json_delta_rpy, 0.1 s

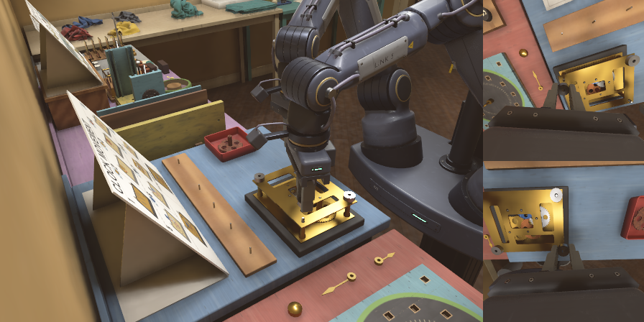R 404 -140 118, 0 0 -100, 7 -100 0, 21. L 501 29 117, 0 0 -100, -38 -93 0, 21. Base. Camera 835 442 553, -38 -74 -55, -87 48 -5

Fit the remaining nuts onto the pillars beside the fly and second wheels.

{"right": {"position": {"x": -3.7, "y": 2.4, "z": 0.4}, "rotation": {"roll": -0.2, "pitch": 0.1, "yaw": 4.2}, "grip": 0.00}, "left": {"grip": 0.00}}
